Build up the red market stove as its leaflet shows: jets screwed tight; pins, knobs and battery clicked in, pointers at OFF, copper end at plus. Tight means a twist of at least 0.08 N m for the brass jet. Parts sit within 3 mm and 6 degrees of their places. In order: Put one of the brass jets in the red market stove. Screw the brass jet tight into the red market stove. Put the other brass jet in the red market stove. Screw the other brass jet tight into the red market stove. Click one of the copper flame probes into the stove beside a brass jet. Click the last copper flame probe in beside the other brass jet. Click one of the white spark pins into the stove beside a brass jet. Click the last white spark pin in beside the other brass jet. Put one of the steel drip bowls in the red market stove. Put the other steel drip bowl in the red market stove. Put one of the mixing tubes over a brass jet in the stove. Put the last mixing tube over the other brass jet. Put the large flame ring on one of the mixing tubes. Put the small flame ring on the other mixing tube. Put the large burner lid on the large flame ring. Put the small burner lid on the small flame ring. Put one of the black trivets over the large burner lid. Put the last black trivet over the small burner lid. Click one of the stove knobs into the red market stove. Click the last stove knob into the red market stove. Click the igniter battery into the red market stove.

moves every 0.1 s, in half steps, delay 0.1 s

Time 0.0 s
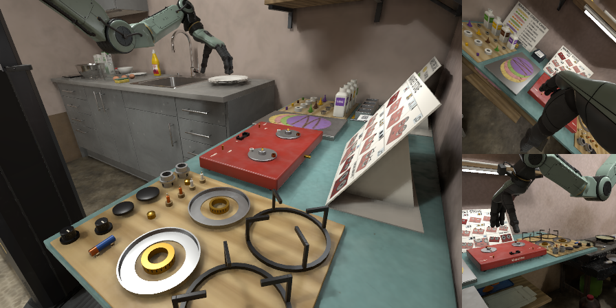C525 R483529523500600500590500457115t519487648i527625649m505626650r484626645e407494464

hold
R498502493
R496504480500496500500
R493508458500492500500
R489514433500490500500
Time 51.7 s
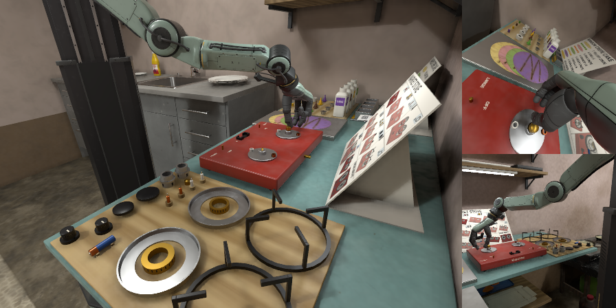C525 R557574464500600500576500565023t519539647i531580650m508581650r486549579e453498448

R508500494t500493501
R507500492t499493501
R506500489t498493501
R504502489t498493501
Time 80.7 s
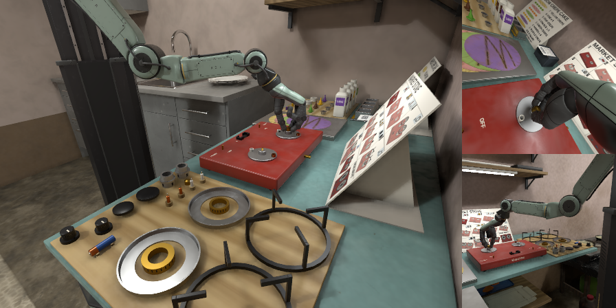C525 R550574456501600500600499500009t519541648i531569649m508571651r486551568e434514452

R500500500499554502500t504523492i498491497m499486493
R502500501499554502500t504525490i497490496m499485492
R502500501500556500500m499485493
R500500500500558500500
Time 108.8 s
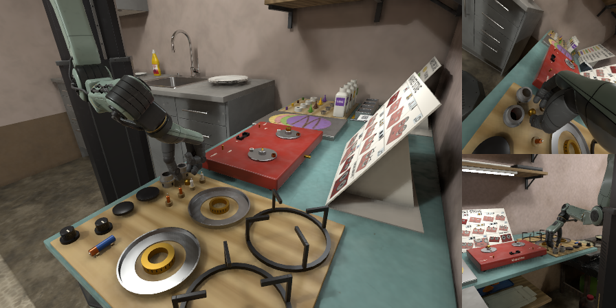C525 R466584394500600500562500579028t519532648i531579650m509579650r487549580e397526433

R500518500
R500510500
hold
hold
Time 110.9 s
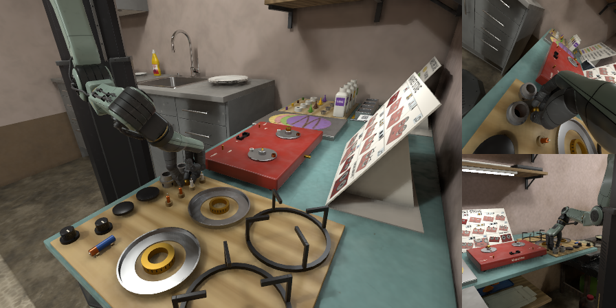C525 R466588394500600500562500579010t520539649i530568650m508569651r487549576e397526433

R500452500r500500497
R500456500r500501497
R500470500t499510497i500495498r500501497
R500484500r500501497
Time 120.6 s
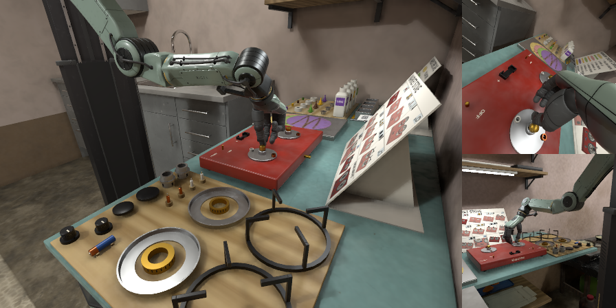C525 R526574424500600500554500584023t519539647i531581650m508581650r486548580e435509430

R509500499t500491502
R508500496t499492501
R506502494t498492501
R507502492t496493501
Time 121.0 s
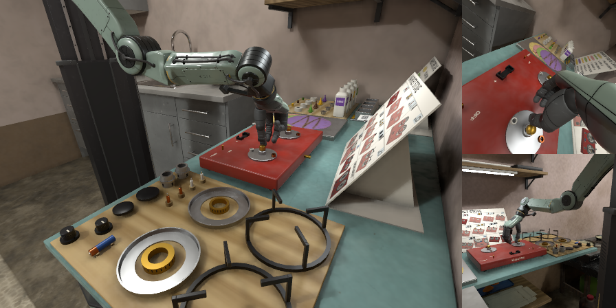C525 R528573424500600500554500584028t523534648i531581650m508581650r486548580e437508429

R506502489t495492501
R506502487t494492501
R505502487t494491501
R501502485t495490501
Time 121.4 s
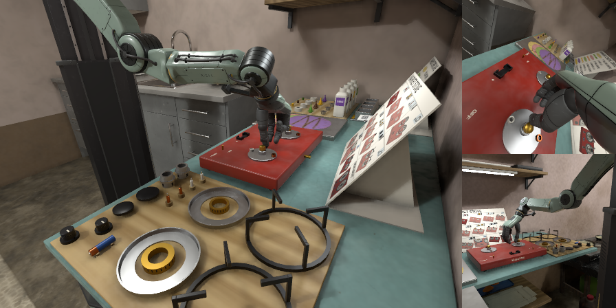C525 R529573424500600500554500584028t521534648i531581650m508581650r486548580e438507429

R498502487t496490501
R496502486
R496502488t500490501
R493502489t502491501
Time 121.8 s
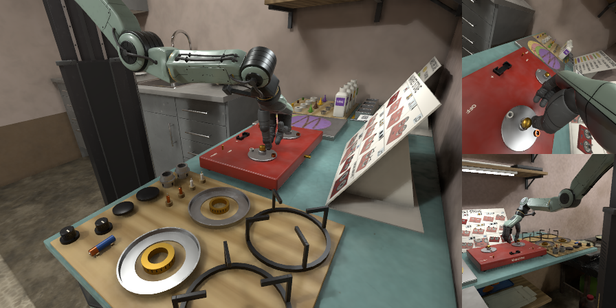C525 R530573421500600500554500584031t515531648i531581650m508581650r486548580e439505427

R492502491t504494501
R492500493t505498501
R492500493t506501501
R492500493t506502501
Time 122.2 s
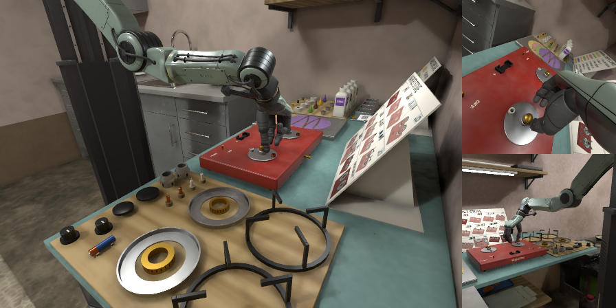C525 R529574419500600500554500584037t515525649i531581650m508581650r486548580e439505426

R489500494t507503500
R488500498t507503500
R487502500t507504500
R487500502t507504499
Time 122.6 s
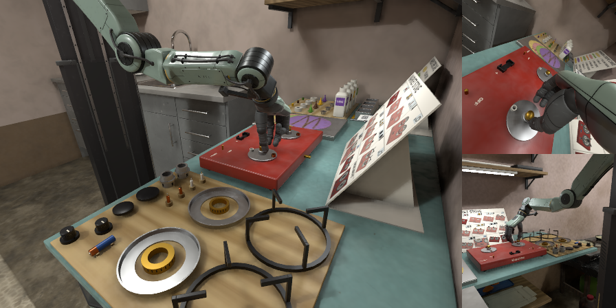C525 R527574418501600500554500584035t517527649i531581650m508581650r486548580e438506426

R488500504t508505499
R487500506t508506499
R489500507t508508499
R490498509t507510499
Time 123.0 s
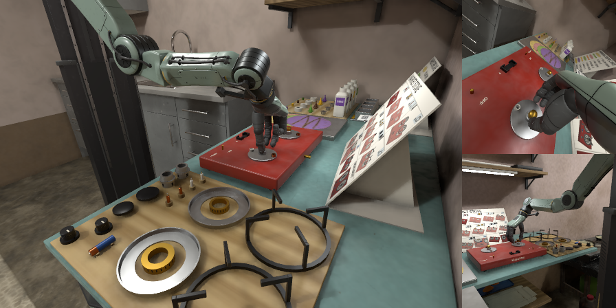C525 R525574417500600500554500584036t520526649i531581650m508581650r486548580e436507426

R492498512t505511498
R494500513t503512498
R498498512t501512498
R501498511t499512498
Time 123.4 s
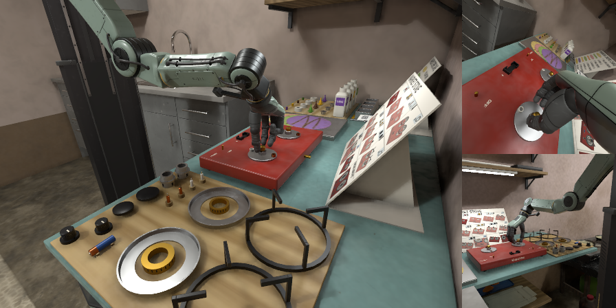C525 R523574419500600500554500584034t525528649i531581650m508581650r486548580e434509427

R502498511t497512498
R502498511t495511498
R504498512t494510498
R507498511t492507498
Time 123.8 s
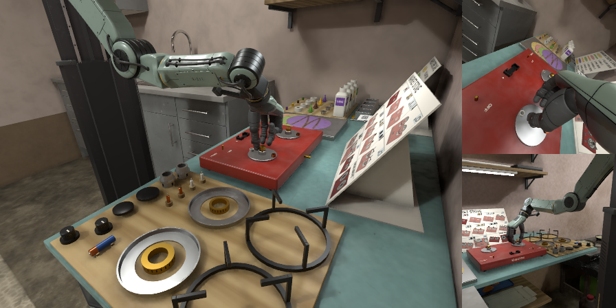C525 R523574421500600500554500584027t526535648i531581650m508581650r486548580e433510429

R508498507t492504498
R507500504t493499500
R507500504t493496500
R507500504t495494501
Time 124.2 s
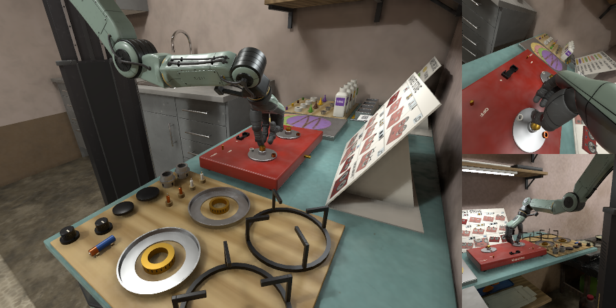C525 R524574423500600500554500584020t520541647i531581650m508581650r486548580e434510429

R507500504t495492501
R509500503t496492502
R511500499t496492502
R510502497t497492501
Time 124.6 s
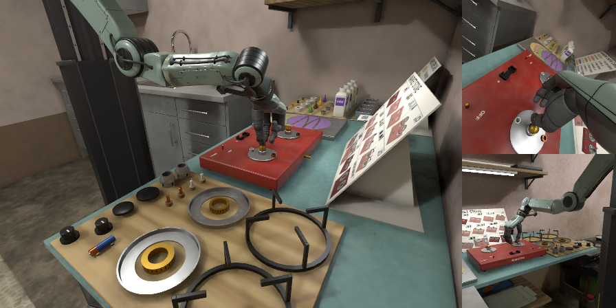C525 R526573424500600500554500584026t519536648i531581650m508581650r486548580e435509430

R508502496t497492501
R508502494t497492501
R509500492t497492501
R507502492t497491501
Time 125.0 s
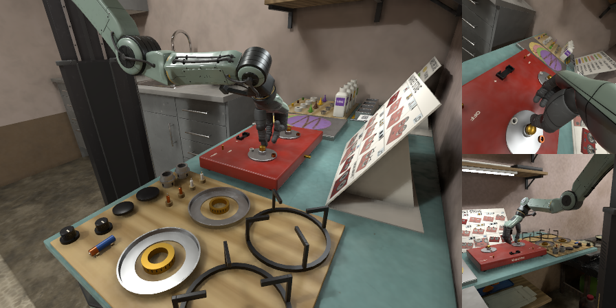C525 R528573424500600500554500584028t519534648i531581650m508581650r486548580e437508429

R506502489
R504502489t498491501
R502502488
R500502487t499491501
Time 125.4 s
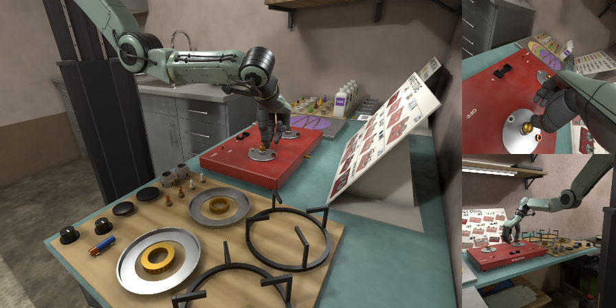C525 R529573423500600500554500584028t518533648i531581650m508581650r486548580e439506428

R498502487
R496502486t500490501
R496502488t502490502
R493502489
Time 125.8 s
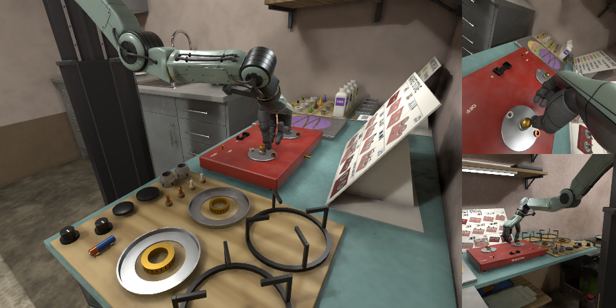C525 R530573421500600500554500584030t516531648i531581650m508581650r486548580e439505427

R491502490t504493502
R491502490t505496501
R492500493t506498500
R491500495t507501500
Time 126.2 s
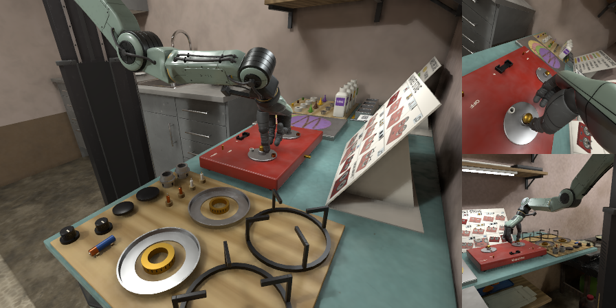C525 R529574419500600500554500584037t515525650i531581650m508581650r486548580e439505426

R489500496t507503500
R488500498t507504500
R487500500t507505499
R487500502t507506499
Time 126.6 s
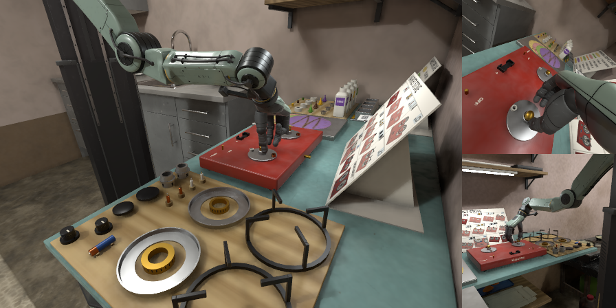C525 R527574418501600500554500584037t518525650i531581650m508581650r486548580e438506426

R488500504t507507499
R489500507t506508499
R491500508t506510499
R494500506t505511498
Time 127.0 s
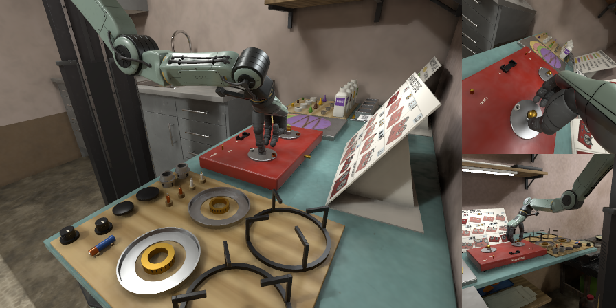C525 R525574417500600500554500584036t520525649i531581650m508581650r486548580e436507426

Rt505512498
Rt504513498
Rt504513498
R499500508t503514498
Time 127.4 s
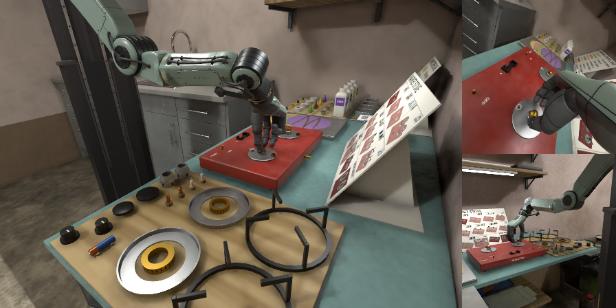C525 R525574417500600500554500584035t521527649i531581650m508581650r486548580e436508427

R499500510t503515498
R496500511t502515497
R497500514t502516497
R497500514
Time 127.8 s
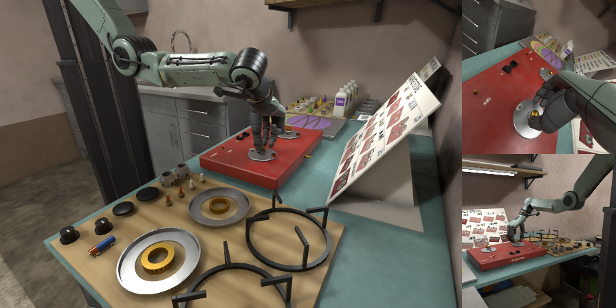C525 R524574418500600500554500584034t521528649i531581650m508581650r486548580e435508427

R499498515t502517496
R501498515t501517496
R504500514t500518496
R504498512t497516496
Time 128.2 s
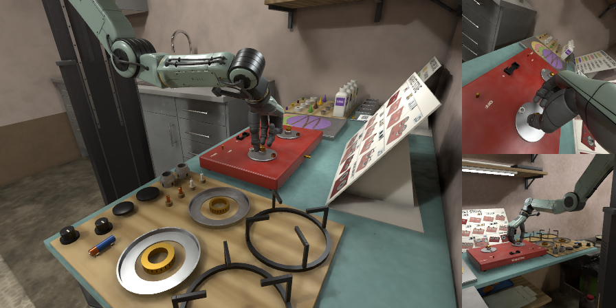C525 R523574419500600500554500584030t525532649i531581650m508581650r486548580e434510428

R506496508t494513497
R506498506t492506498
R504500506t493498500
R502500505t495494501
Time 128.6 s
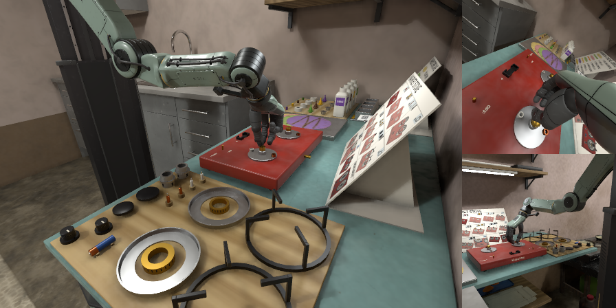C525 R524574422500600500554500584015t521546645i531581650m508581650r486548580e434510429

R501500504t496491502
R502500505t496490503
R503500503t497488503
R504502501t497487503
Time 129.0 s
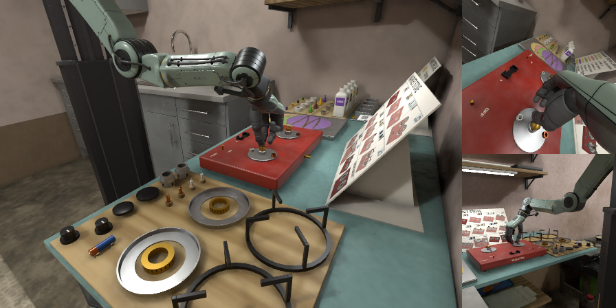C525 R524573423500600500554500584020t519541647i531581650m508581650r486548580e434510429

R504502501t498487502
R504502501t497487502
R506502500t498487502
R507504498t498487502
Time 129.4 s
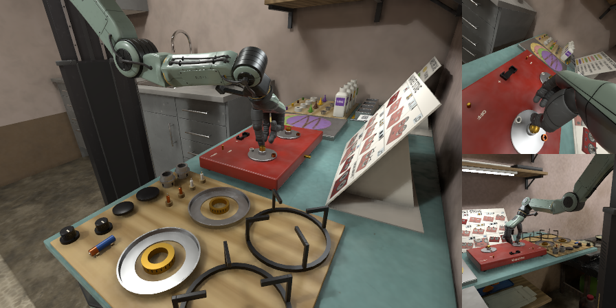C525 R525573424500600500554500584026t519536648i531581650m508581650r486548580e434510430

R506504496t497488501
R506504496t496488501
R506504496t495489501
R506504494t494490501
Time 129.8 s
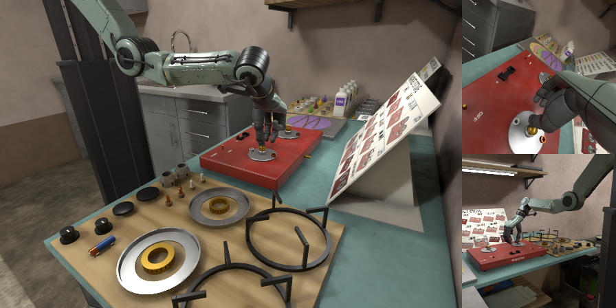C525 R526573425500600500554500584030t522531649i531581650m508581650r486548580e436509430

R507504492t493490501
R507504492
R506504489t492491501
R504504489t492491500
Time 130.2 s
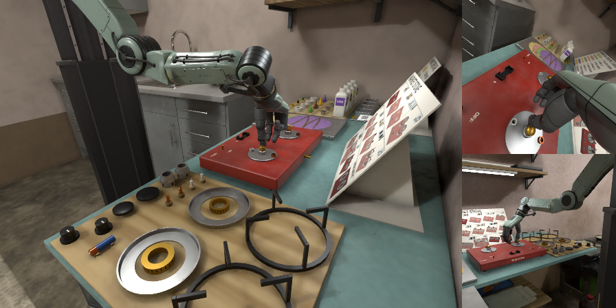C525 R528573425500600500554500584031t522531649i531581650m508581650r486548580e437508430

R504504489t492491500
R504504489
R502502488t496490501
R499502489t499491501
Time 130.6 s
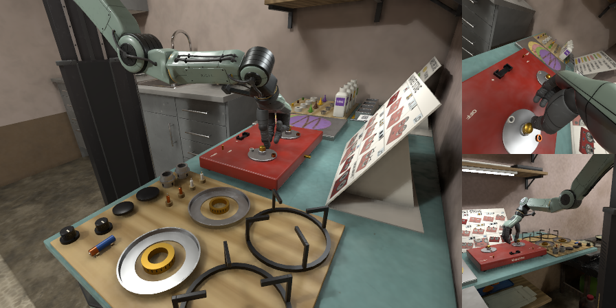C525 R529573423500600500554500584031t514531648i531581650m508581650r486548580e438507429

R499502491t502492501
R499502491t504493501
R497502490t505494501
R496502492t506495501
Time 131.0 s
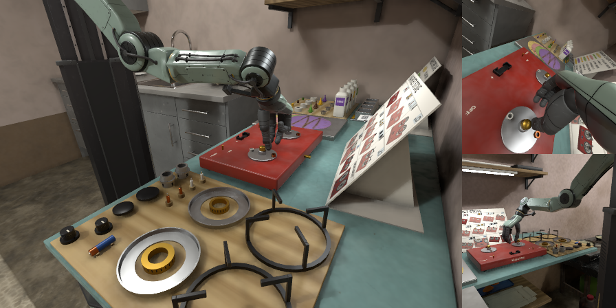C525 R530573422500600500554500584033t514528648i531581650m508581650r486548580e439506428

R494502492t506496501
R494502492t506497501
R494500494t506497501
R494500494t506497501
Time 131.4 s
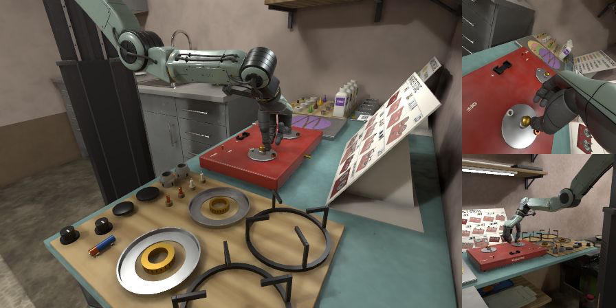C525 R530573420500600500554500584033t517529649i531581650m508581650r486548580e440505427

R492502493t507497501
R489502494t507497501
R489502496t507497501
R489502496
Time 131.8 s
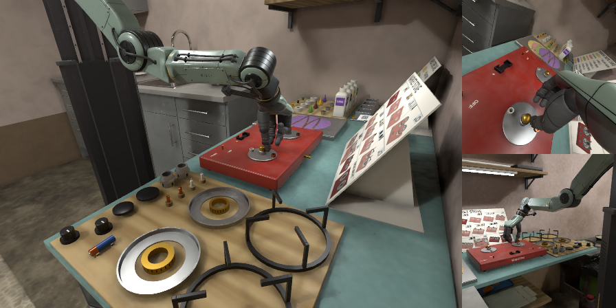C525 R529573419501600500553500584031t517531649i531581650m508581650r486548580e439505426

R487500495t508497501
R486500497
R485502499t509497501
R487502502t509499500
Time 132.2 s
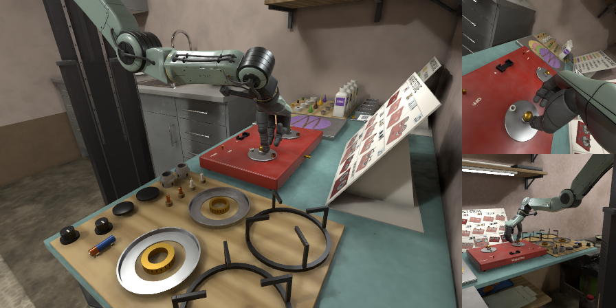C525 R528573418501600500553500585033t517528649i531581650m508581650r486548580e439506426

R487502502t509501500
R488502504t509504500
R490502505t507506499
R492502506t506508499
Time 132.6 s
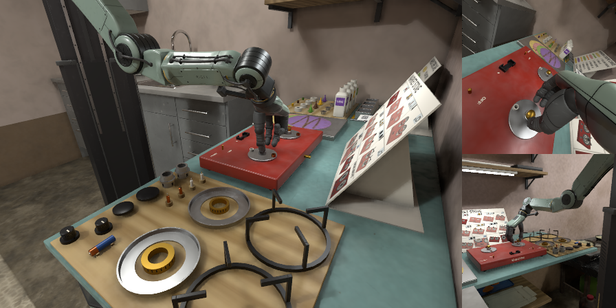C525 R526573417501600500554500584038t522524650i531581650m508581650r486548580e437507426

R491500508t504510498
R493500508t502511498
Rt501512498
Rt500512498
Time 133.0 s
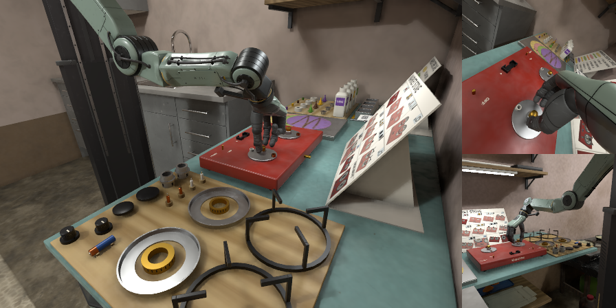C525 R525574417500600500554500584036t524526650i531581650m508581650r486548580e436508427

Rt500513498
Rt499514498
Rt499515497
R498500499t499515497
R494500494t499516497
R491500490t498515497
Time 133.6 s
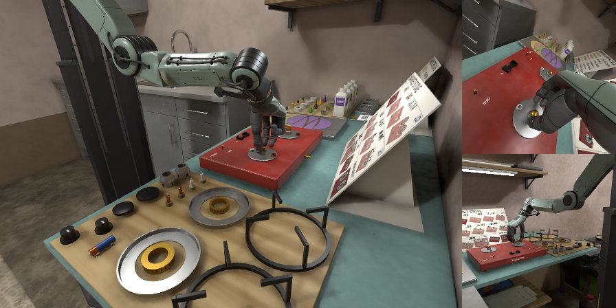C525 R524574417500600500554500584034t522528649i531581650m508581650r486548580e435508426

R491500489500498500500
R494498492500488500500
R499496497500476500500t499505498
R502498501500464500500t499501499
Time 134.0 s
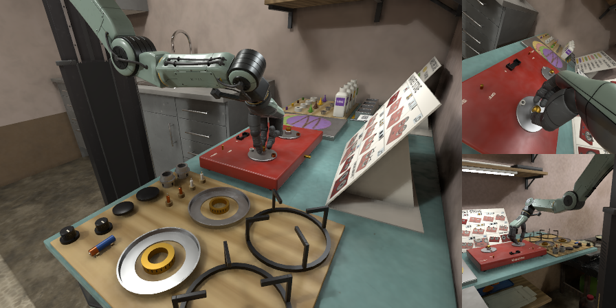C525 R522574415500600500551500586022t520540647i531581650m508581650r486548580e435508425

R503500503499454502500t499499500
R501498503499458502500t499498500
R502496501502470501500t499497501i500498500m500498500
R500498500502484501500t500495501i500494500m500494500
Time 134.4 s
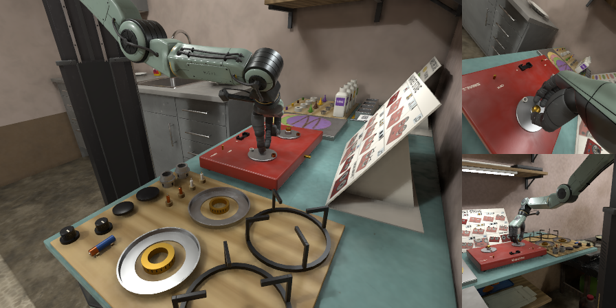C525 R522574415500600500526500596023t520539647i531581650m508581650r486548580e445498421

hold
R497500501i500494500m500494500
Rt500498501i500494500m500494500
Ri500494500m500494500
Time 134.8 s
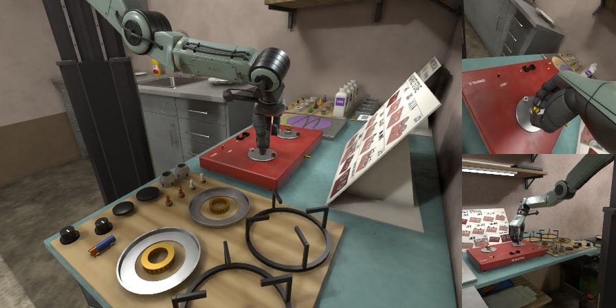C525 R522574415500600500516500599022t519534648i531575650m508575650r486548580e448495420

Ri500494500m500494500
Ri500494500m500494500
Rt501504499i500498499m500498499
Rt501512498i499495498m500495497r500500498
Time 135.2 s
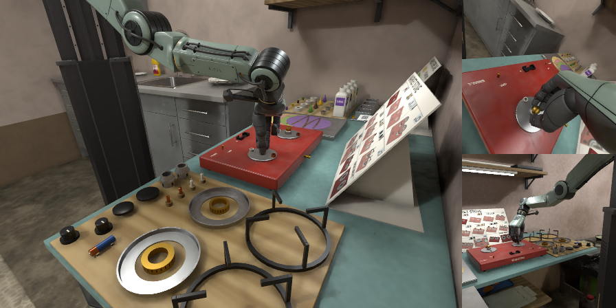C525 R523574415500600500516500599017t519533649i531569651m508569651r486548580e448495420

Rt502520495i498492496m499492495r500500496
Rt502524492i497488495m499488494
R499500497500502500500t502521492r500500496
R499500497498518499500t502522492i497487495m499485493r500500497
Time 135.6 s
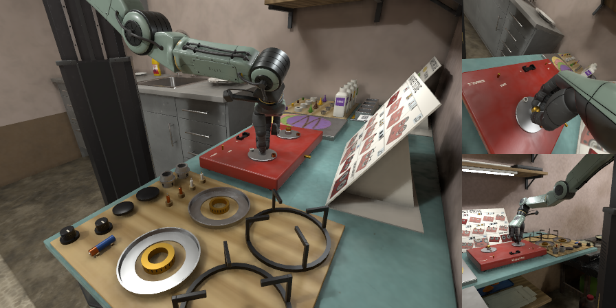C525 R522574415500600500516500599010t520539648i531568650m508569650r486548576e448495420

R499500497498536499500r500500497
R498500499500552500500t503521493r500501497
R501500498500560500500i498488496r500501497
R501500498498566499500
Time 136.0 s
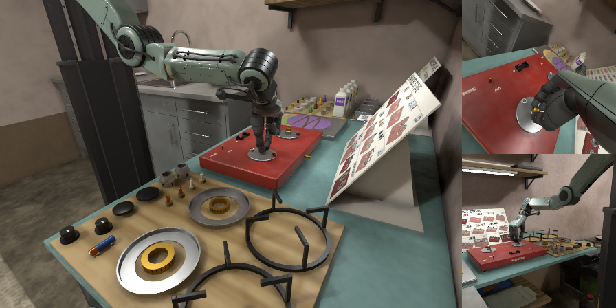C525 R522574415500600500540500592009t517540648i530566649m508570651r486549573e439504423

R501500498498570499500t506522493r500501497
R498500499500570500500
R498500499500570500500
R500500500498568499500m499484492r500502498
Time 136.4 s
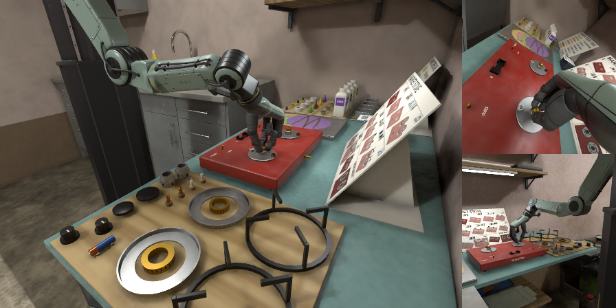C525 R522574415500600501580500561009t517540648i531566650m508570651r486550569e425516431

R499500502497564501500
R499500502497560501500
R499500502500558500500
R499500502500556500500
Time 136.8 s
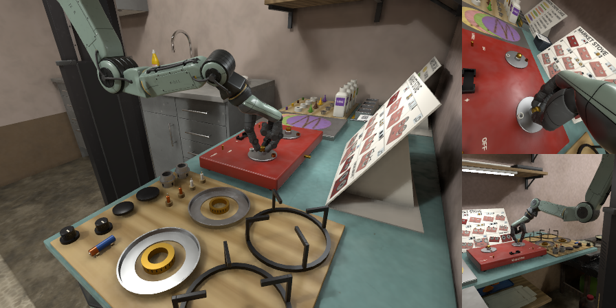C525 R522574415500600500599500516008t517540648i531566650m507569651r486552567e414522439

R499500502497554501500
R499500502497552501500
R499500502500552500500
R499500502500552500500t507522493
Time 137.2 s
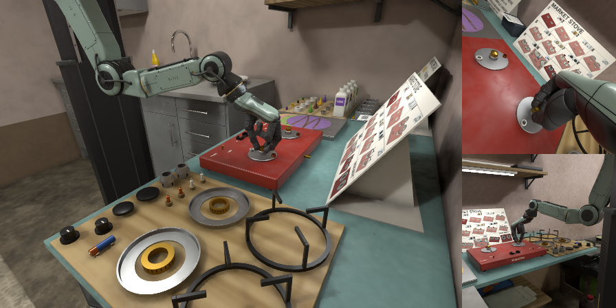C525 R522574415500600500597500474008t517540648i531566650m507569651r486552567e410524444

R499500502499552502500
R499500502499554502500
R499500502499558502500
R499500502501560503500t509522492m500484491
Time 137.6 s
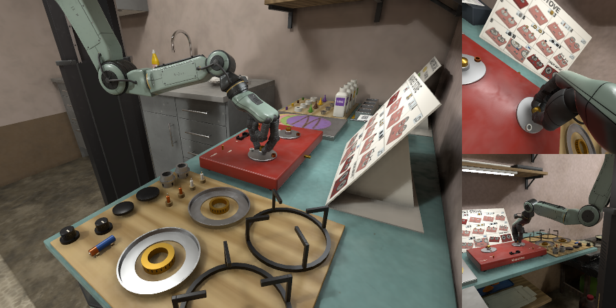C525 R523574415501600500579499439008t516540648i531565650m507569651r486552567e411524447

R499500502501562503500
R499500502501564504500t511522493m500482491
R497500501501568504500t509520493i498492496m500481490
R496500501501572503500t503518494i498494497
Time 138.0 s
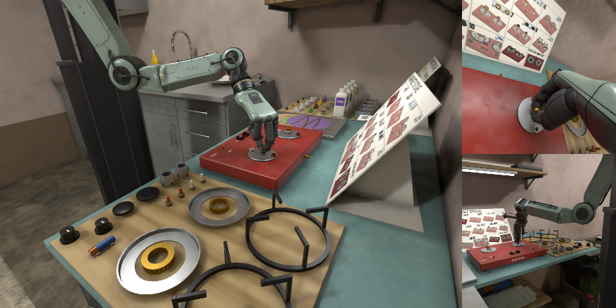C525 R523574415501600500543500410006t522542648i530563649m508572652r486552567e420521450

R496500501501572503500t498516494m498479489
R495500502501564503500t496515494
R492500504501552503500i499498499m497479488
R490500503501534503500t496514495i499494498m500478489
